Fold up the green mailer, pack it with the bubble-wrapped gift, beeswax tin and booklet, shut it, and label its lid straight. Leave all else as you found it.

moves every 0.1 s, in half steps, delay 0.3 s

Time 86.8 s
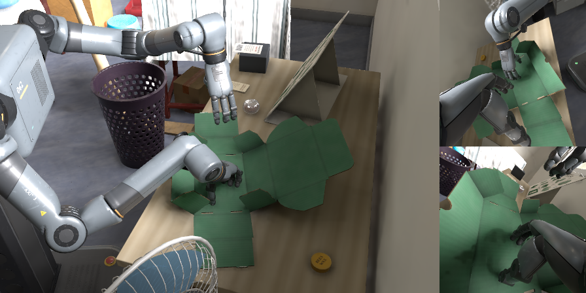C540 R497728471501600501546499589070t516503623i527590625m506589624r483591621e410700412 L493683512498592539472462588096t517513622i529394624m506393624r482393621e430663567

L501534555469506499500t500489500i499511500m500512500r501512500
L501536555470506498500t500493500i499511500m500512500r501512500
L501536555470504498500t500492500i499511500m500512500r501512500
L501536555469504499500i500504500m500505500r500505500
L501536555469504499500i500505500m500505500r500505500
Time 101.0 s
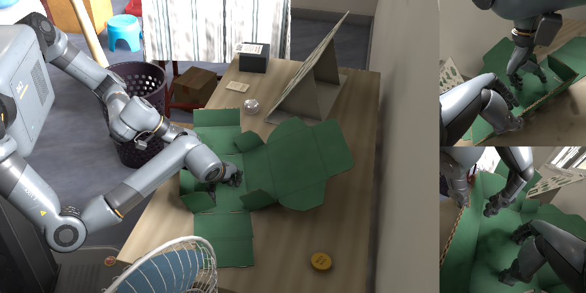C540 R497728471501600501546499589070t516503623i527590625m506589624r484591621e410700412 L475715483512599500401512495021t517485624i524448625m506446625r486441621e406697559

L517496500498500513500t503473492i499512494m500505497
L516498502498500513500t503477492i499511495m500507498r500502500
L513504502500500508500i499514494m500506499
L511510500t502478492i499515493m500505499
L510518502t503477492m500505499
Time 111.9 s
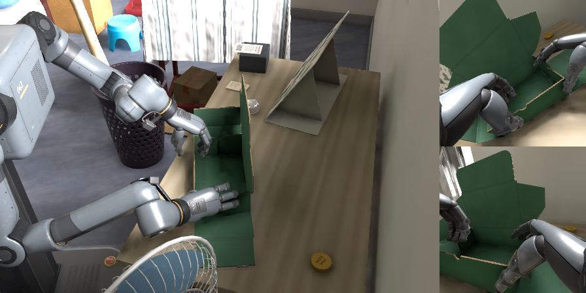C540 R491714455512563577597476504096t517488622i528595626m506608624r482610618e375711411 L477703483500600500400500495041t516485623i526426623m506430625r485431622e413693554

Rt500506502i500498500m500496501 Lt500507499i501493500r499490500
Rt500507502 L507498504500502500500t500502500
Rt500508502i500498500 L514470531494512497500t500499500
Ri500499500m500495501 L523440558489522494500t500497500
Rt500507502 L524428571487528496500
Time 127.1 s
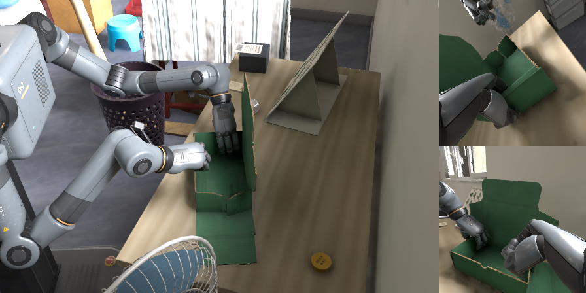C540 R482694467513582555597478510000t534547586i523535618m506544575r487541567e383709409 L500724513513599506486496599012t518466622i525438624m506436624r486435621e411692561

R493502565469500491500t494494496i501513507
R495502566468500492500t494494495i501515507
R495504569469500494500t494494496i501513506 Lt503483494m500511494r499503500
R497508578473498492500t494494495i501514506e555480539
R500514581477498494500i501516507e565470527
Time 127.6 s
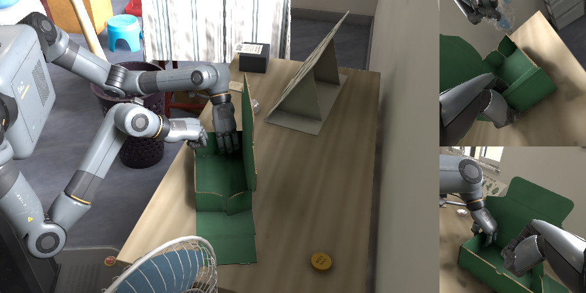C540 R480694484520594528595475517000t535546586i522532616m506544575r487541567e394708415 L500724513513599506486496599012t518466622i525438624m506436624r486435621e411692561

R503520578489500497500t498499497i501506503e566464514 Lr499503499
R509528567t499500498e555464508
R511532548t498501498i500502501e537474503
R509530530i500498499e517488503
R505518511t498502499
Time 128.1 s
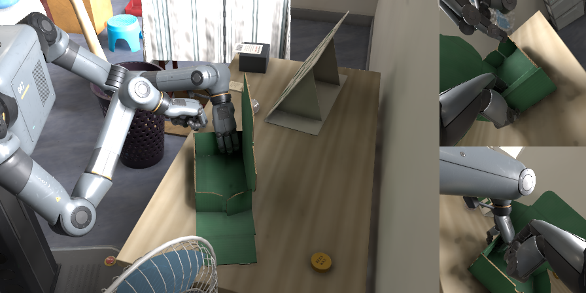C540 R480697504526596506594474523000t529541582i524547623m506544575r487541567e411701424 L500724513513599506486496599012t518466622i525438624m506437624r486436621e411693561

Rt498502499
R500500500500500500500t497502499i500499500
Ri500499500
R500504500
R500512500i500499500
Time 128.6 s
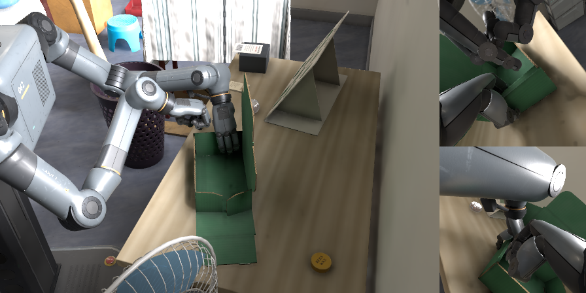C540 R482703512525597506594474523000t526542581i523547623m506544575r487541567e416697424 L500724513513599506486496599012t518466622i525438624m506437623r486436621e411692561

R501518501500498500500t499501500i500499500
R501518501i500500501
R500516500i500501500
R500512500
R500512500
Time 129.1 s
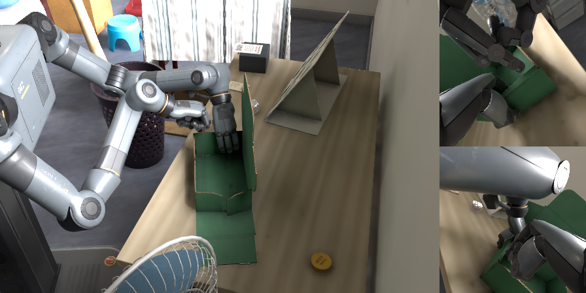C540 R481705512525597506594474523000t524544581i523546623m506544575r487541567e415698424 L500724513513599506486496599012t518466622i525438624m506437623r486436621e411692561

Ri500501501
Ri500502501
Ri500501500
hold
R501516499i500499500 Lt503487496i500511496m500509496r499502500
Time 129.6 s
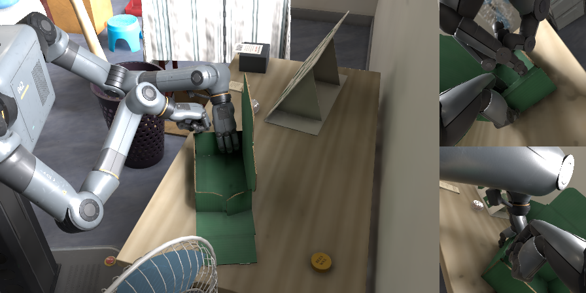C540 R481707512526596507593473523000t523543581i523547624m506544575r487541567e415698424 L500724513513599506486496599011t518466622i525438624m506437623r486436621e411692561

R500524500i500502501 Lt502490497i500508497m500508496r499502500
R500532500 Lt502493498i500506498m500507497r499502500
R500538500i500498499 Lt501494499i500505499m500505498r499502499
R503540500i500499500 Lt502495499i500503499m500503499r499502500
R504540499i500498499 Lt501494499i500503499m500503499r500501500
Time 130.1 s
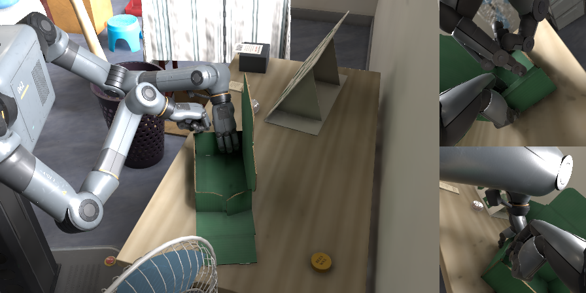C540 R481707512527596507593472523000t523544581i524548624m506544575r487541567e414698423 L500724513513599506486496599011t517466622i525439624m506438623r486436621e411692561

R503534500i500498499 Lt502494499m500501500
R503522500i500497499 Li500501500r500501500
R501510501i500499500 Lm500501501
R501504501
R500500503i500498499 Li500501500r500501500
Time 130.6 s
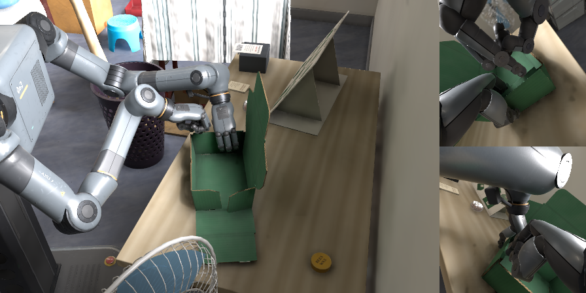C540 R481707512528596508593471523000t523544581i524548624m506544575r487541567e414699423 L500724514513599506486496599007t517466622i524443622m506441622r486438621e411692561

hold
R500508500 Li500502500
R501520499i500499500 L501502496r500501500
R500534497i500500501
R500548497i500499500 Lt501494499m500502500
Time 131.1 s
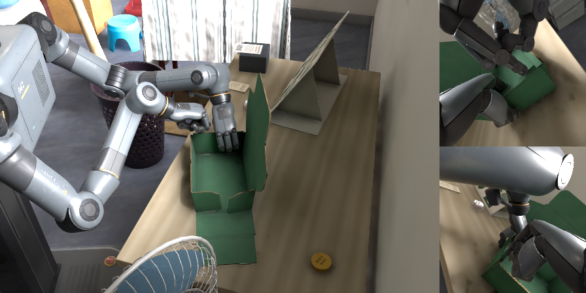C540 R481707512526596507593474524000t523544581i523546623m506544575r487541567e414699424 L500724514513599506486496599007t518465622i524443623m506441623r486439621e411693561

R501556499i500500499 Li500502499r500501500
R503558500i500499500 L504504499t502493498
R504556501 Lt502491498i500502500
R503544500i500501501e503500497 Li500502500r500501500
R503530500i500500499
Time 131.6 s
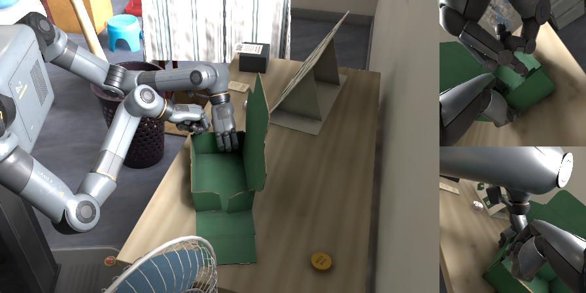C540 R481707512528596508593471523000t523544581i523546624m506544575r487541567e413699423 L499724513514599506486496599007t517466623i524443623m506442623r486440621e411692561

R506516500 Lt503492498
R506508500i500500499
R504506501
R503506500i500499500
Ri500501500 Li500503499
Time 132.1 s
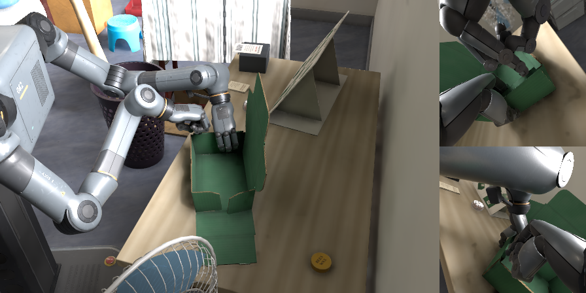C540 R481708512527596508593472523000t523544581i523547624m506544575r487541567e414699423 L499724514513599506486496599006t517466623i524444623m506442623r486441621e411693561

hold
R501506499
R501502499i500502501 L503504497
R501500499i500503501
Ri500502501
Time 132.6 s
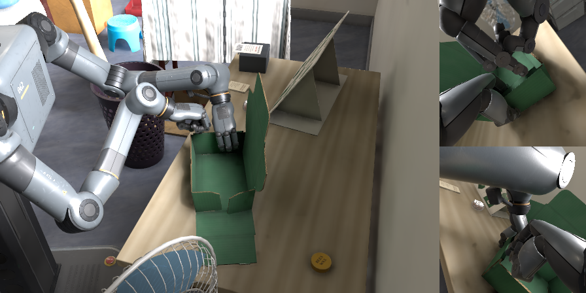C540 R481707512526596507593473524000t523544581i523547623m506544575r487541567e415699424 L500724514513599506486496599006t518466623i524444623m506442623r486441621e411693561

R503506500i500497499
R503520500i500498499
R501532499
R500546500 L503504500
R500554500i500501500 L503504500m500501500r500502499
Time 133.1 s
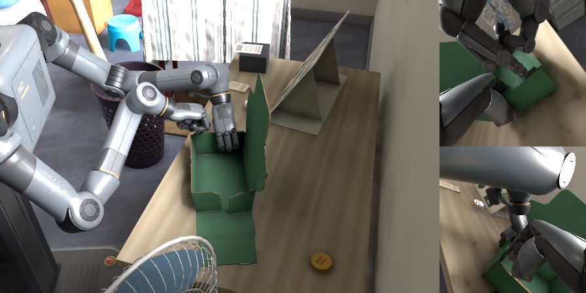C540 R482707512526596507593473524000t523544581i524549624m506544575r487541567e415698424 L500724513513599506486496599006t518466623i524444623m506442623r486441621e411693561

R501556501
R501554501
R503540500 Lr500501500
R503528500
R503514500
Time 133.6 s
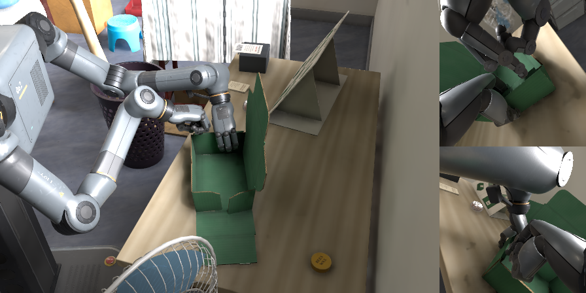C540 R481708512529595509593470523000t523543581i524548624m506544575r487541567e413699423 L499724513514599506486496599006t517466623i524444623m506442624r486441621e411692561

R501506501
R501504501i500499500
Li500504499
Lm500501500
Ri500497499
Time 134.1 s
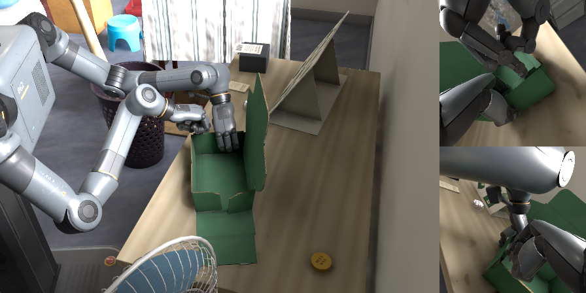C540 R481708512526596507593473523000t523544581i524548624m506544575r487541567e414699424 L500724514513599506486496599006t518466623i524444623m506442624r486441621e411693561

R503504500 Lt502488496i500506497m500502499r500502499
R501498499 L501504499t503479492i499511495m500505498r500503499
R500494500i500496499 Lt504475490i499513494m500506497r500504499
R500494500i500498499e507494499 Lt504475490i499514494
Ri500499500 L501502499m500506498
hold
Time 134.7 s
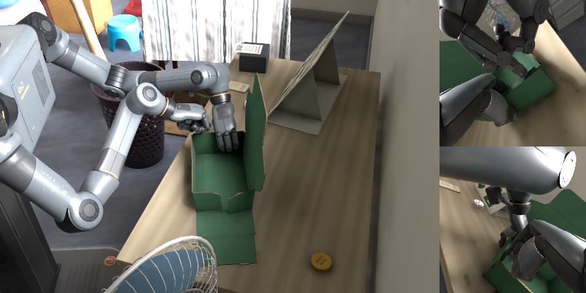C540 R482707512526596506593474524000t523544581i524548624m506544575r487541567e414699424 L500724514513599506486496599005t517465623i524444623m506442624r486441621e411693561

R503502500i500499500
R503504500i500499500 Lr500504498
R501504501i500501500
R499502501
Ri500499500
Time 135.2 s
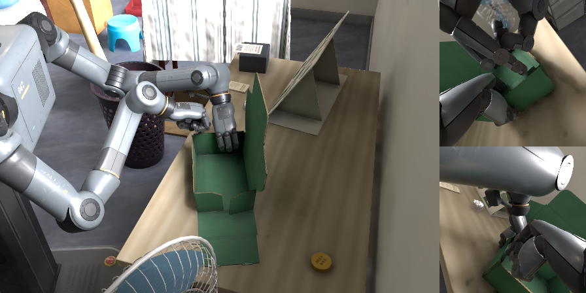C540 R482706512525596506594474524000t523544581i523546624m506544575r487541567e415698424 L500724513513599506486496599004t517464623i524445623m506443624r486441621e411693561

Ri500500501
hold
hold
hold
R499498499
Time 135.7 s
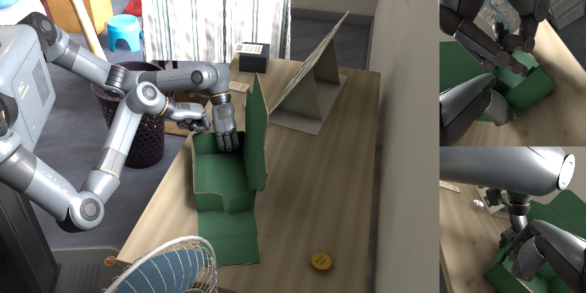C540 R481707512525596506594474524000t523544581i523547624m506544575r487541567e415698424 L500724513513599506486496599004t517464623i524445623m506443624r486442621e411693561

hold
R500500500
hold
Lt505476490r500503499
hold
R500500497 Lt504481493i499512495m500504498r500502499
R503500494500498500500 Lt503485495i499510496m500503499
R503502494 Lt503488496i499509496m500502499r500501500
R501504496 Lt503490497i499507497m500501499
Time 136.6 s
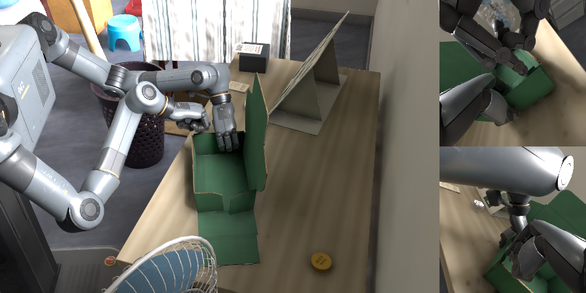C540 R481706512525596506594474524000t523544581i524548624m506544575r487541567e415698424 L500724513513599506486496599004t518464623i524445623m506443624r486441621e411693561

R500510500 Lt503491498i500506498m500501500
R500520500 Lt502492498i500505498
R500528500 Lm500501500
R500538500 L501504501i500504499
R501544501 Lt502492498
